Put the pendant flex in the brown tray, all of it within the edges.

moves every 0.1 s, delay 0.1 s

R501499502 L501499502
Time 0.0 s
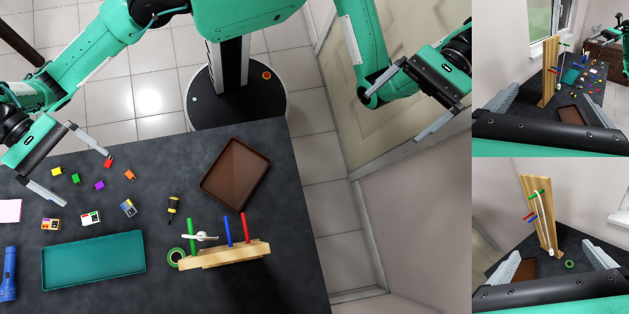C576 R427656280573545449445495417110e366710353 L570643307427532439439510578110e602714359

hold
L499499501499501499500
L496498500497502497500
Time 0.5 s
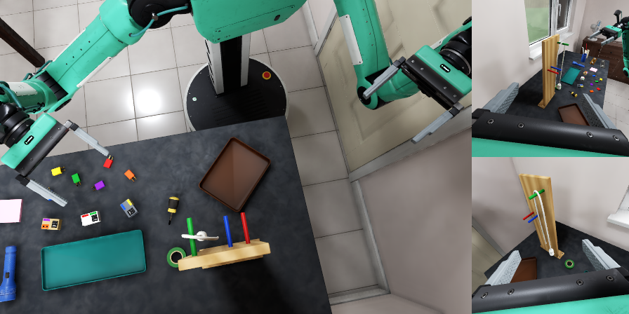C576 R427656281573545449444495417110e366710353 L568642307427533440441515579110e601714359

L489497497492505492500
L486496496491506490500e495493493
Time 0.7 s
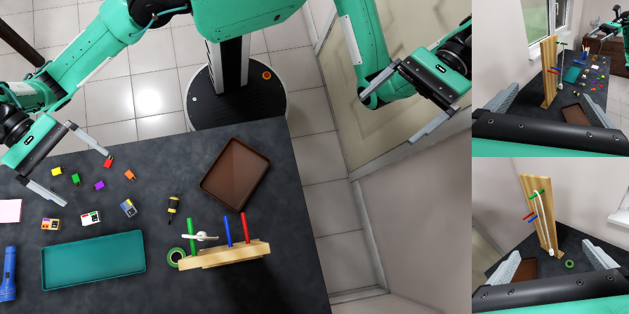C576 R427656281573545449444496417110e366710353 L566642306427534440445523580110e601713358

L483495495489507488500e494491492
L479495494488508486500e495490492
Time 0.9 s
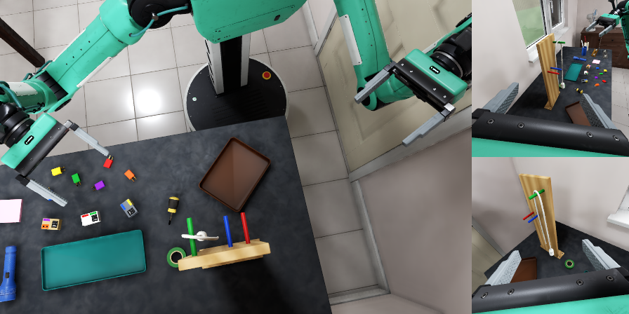C576 R427656280573545449444496417110e366710353 L562641304427535442452534581110e600711356

L477495494486509485500e496489492
L475495494485510484500e495489492
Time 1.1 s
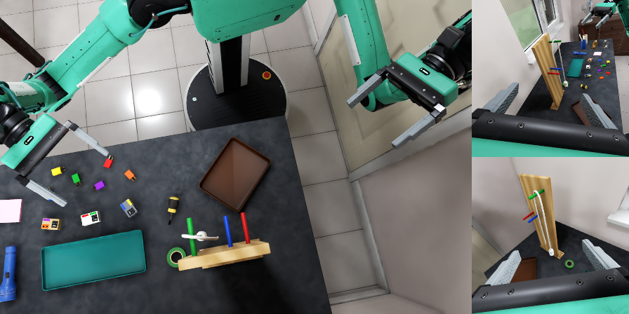C576 R427656280573545449444495417110e366710353 L557640302427538443462547580110e599708355

L473495493483511482500e494487491
L470495493482512480500e493486490
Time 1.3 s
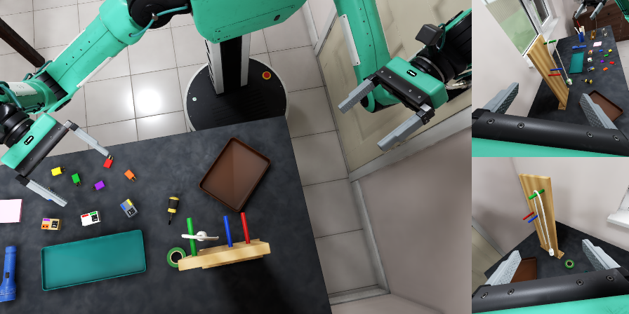C576 R427656280573545449444495417110e366710353 L551639300428541444475560576110e598705353

L468497493481513479500e493485490
L466497494479514478500e492484490
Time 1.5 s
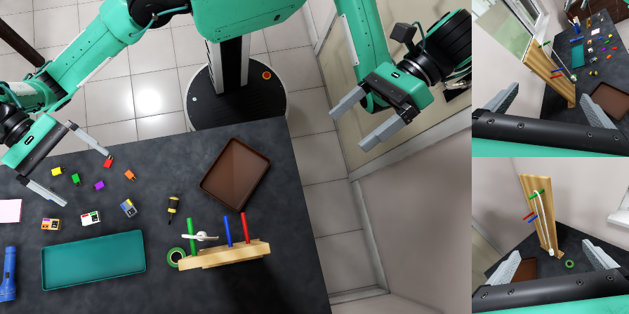C576 R427656280573545449444496417110e366710353 L544639298429545445493573568110e597702350

L465497494478516476500e492483490
L463499494478517474500e493482490
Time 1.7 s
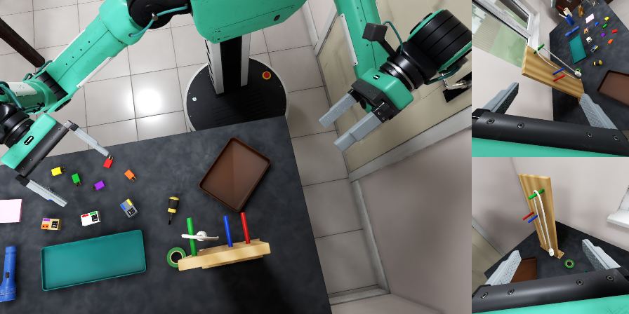C576 R427656280573545449444496417110e366710353 L536638297431548446514582555110e595698348

L462500495477518473500e492480490
L462502495476519473500e489480490
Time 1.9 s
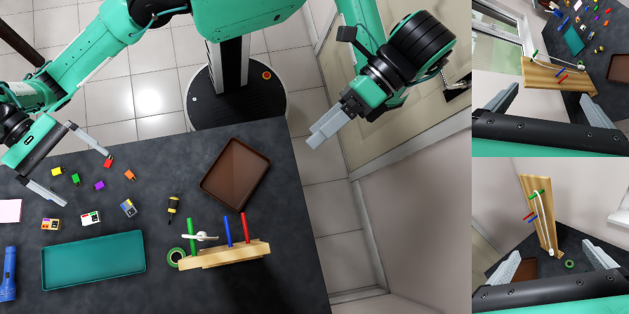C576 R427656280573545449444495417110e366710353 L528639295434553446537585537110e593694346

L461503496476520472500e490480491
L462506496475521470500e489479491
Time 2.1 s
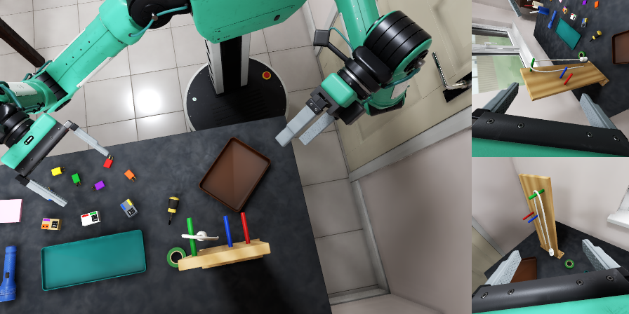C576 R427656280573545449444496417110e366710353 L519639293438557446559579515110e591690344

L462507497475522469500e488477491
L463508497475523468500e489478492
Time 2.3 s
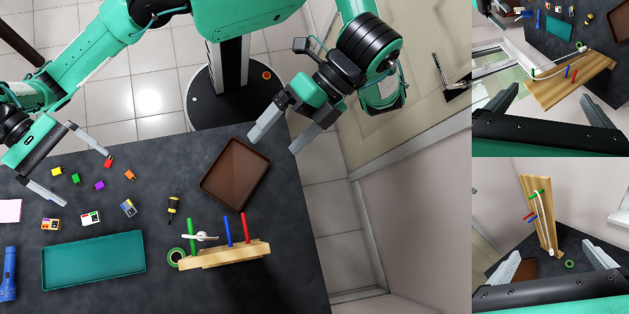C576 R427656281573545449444496417110e366710353 L511641292442561445576564491110e589685342

L465510496476523467500e489477493
L467512496477523466500e487477493
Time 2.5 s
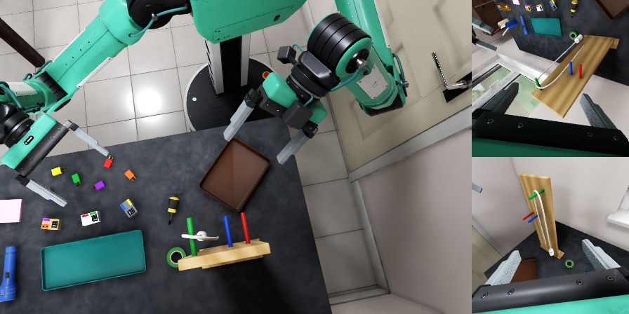C576 R427656280573545449444496417110e366710353 L503643291448564444586540467110e586680340

L469513496477524466500e487477494
L471514496478525465500e488477495
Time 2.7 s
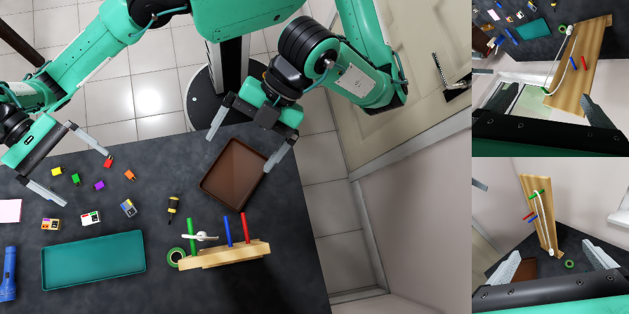C576 R427656281573545449444496417110e365710353 L496647289455567441584511448110e584675339

L473515496478525464500e488478496
L476516495479524464500e489477497
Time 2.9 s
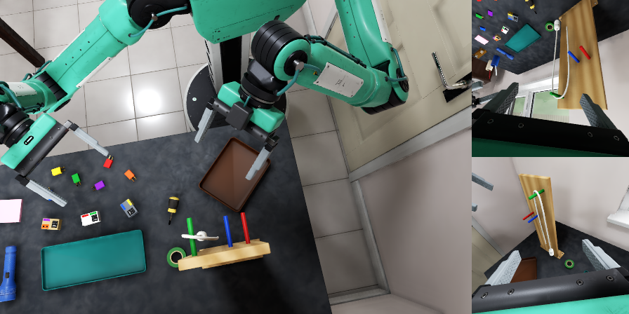C576 R427656280573545449444496417110e365709353 L490650288462569438572480434110e581670338

L479516494481524463500e488478497
L482516494482523463500e488478498
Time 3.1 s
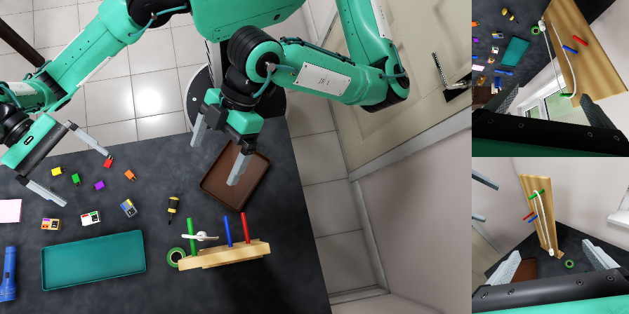C576 R427656281573545449444495417110e366709353 L485654286469569434550453427110e579665338

L485516493484523463500e487481498
R500497501 L487514492485522464500e487480499
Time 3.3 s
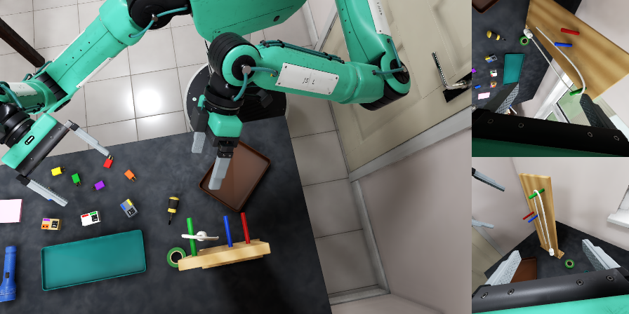C576 R427656280573545449444496417110e365709353 L481657284477568431521434428110e576660337

L490514492486521464500e489480500
L493515492487519464500e487484500
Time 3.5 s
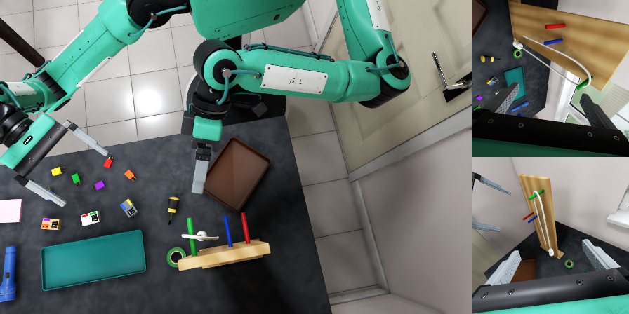C576 R427656281573545449445496417110e365710353 L479661282483566427491425434110e574656337

L495511491488518465500e487484500
L496511491489517466500e489484501
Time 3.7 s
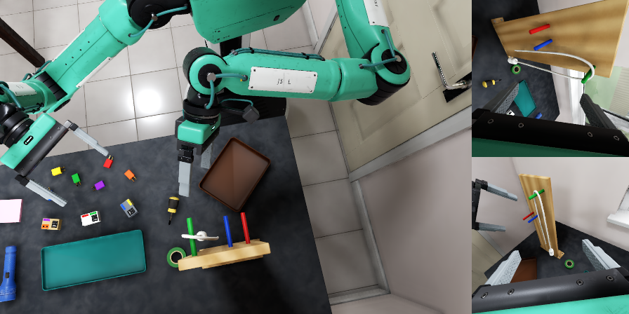C576 R426656280573545449444495417110e366709353 L477664280490563423463426444110e572652337

L499509490491516467500e491483502
L500508491492514469500e491484502
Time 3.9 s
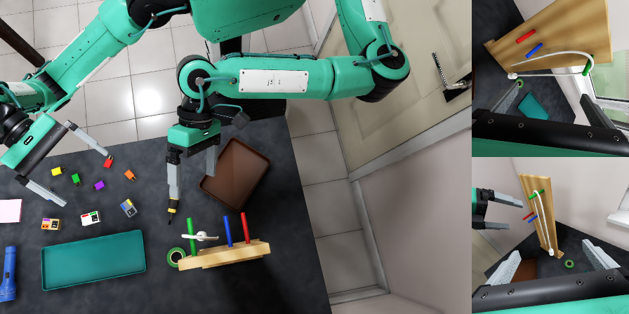C576 R426656280573545449444496417110e365709353 L477666278496559420439435455110e570649338

L501506491493513471500e489488501
L502505492494511472500e489491501
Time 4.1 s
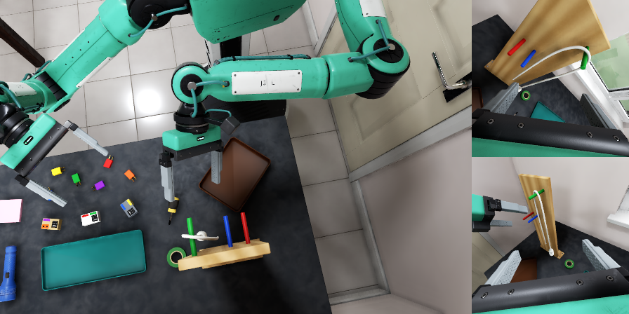C576 R426656280573545449444495417110e365709353 L477668275500555417422448465110e568646338

L503504492494510474500
L503503493495509477500
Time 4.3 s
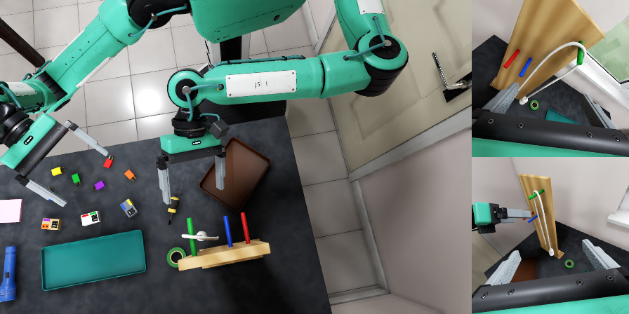C576 R426656280573545449444496417110e365709353 L477669273504551414411463473110e566643338

L503502494496507479500e493492502
L503501495497506482500e493495501
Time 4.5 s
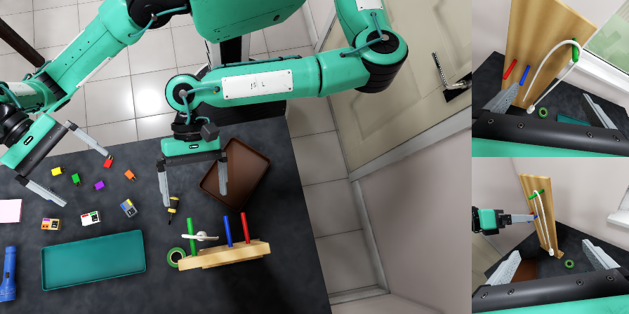C576 R427656280573545449444495417110e365709353 L478670271507548413405478480110e565641339

L503500495497505485500e494495501
L503499496497504487500e495495501
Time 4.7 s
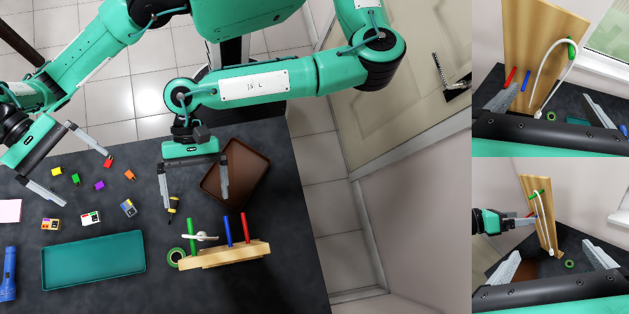C576 R426656280573545449444496417110e365709353 L478670270509545411402489484110e564640339

L503500498498503490500
L502500499499502493500
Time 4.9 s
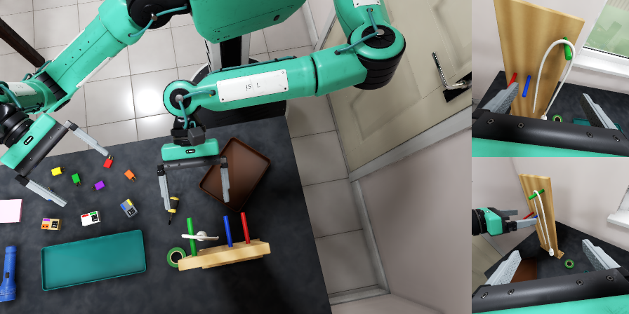C576 R426656280573545449444495417110e365709353 L479670269511543410401496486110e564639339

L502499500499501496500
hold
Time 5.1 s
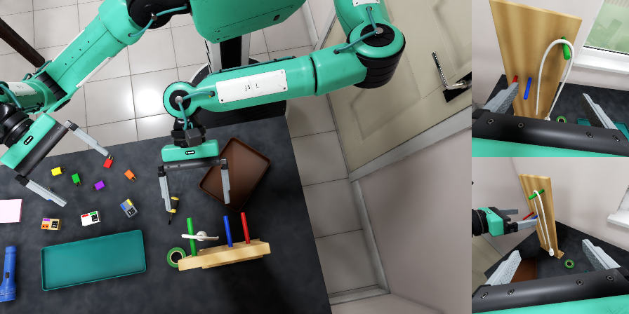C576 R426656280573545449444495417110e365709353 L479671269511542410401500487110e563638339

L501499502500500500500
hold
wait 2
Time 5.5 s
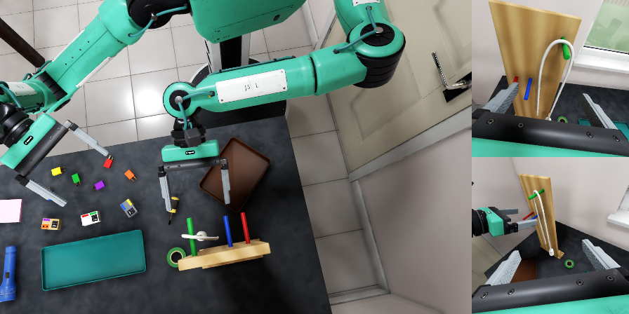C576 R426656280573545449444496417110e365709353 L479671269511542410401500487110e563638339

hold
L501498502
L501497503
hold
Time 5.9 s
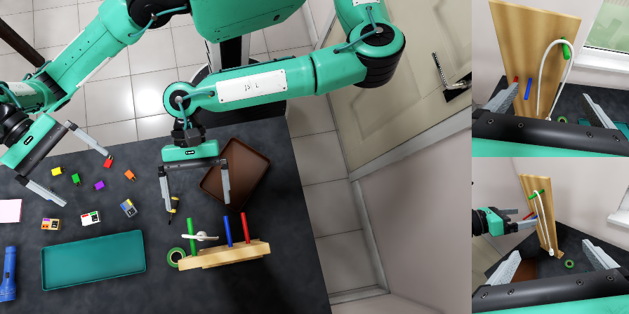C576 R426656280573545449444496417110e365709353 L479670269511542410401500487110e564638339

hold
hold
L502500495500500500476
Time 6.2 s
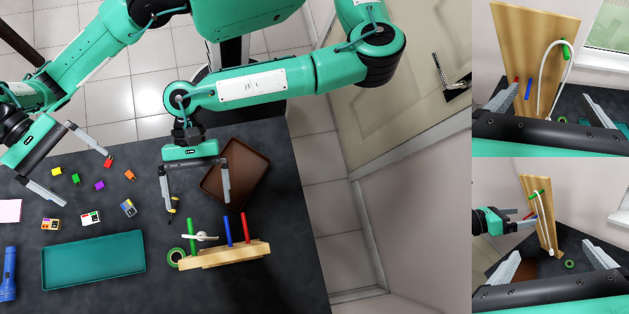C576 R426656280573545449444495417110e365709353 L479670269511542410401500487110e564638339

L502501487
L503502479
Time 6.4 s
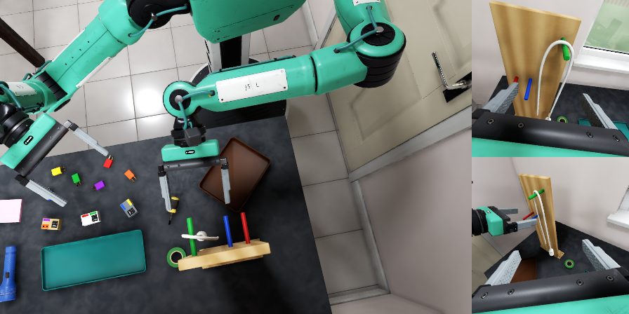C576 R426656281573545449444495417110e365709353 L479671267512542410401500487098e563638339

L503503475
L503503472
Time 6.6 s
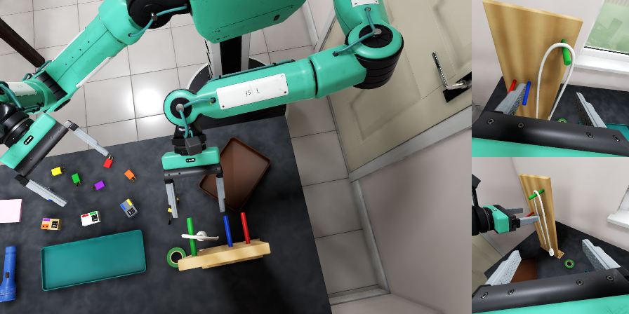C576 R426656280573545449444495417110e365709353 L480671262512543410401500487086e562640339

L503503473
L503502478
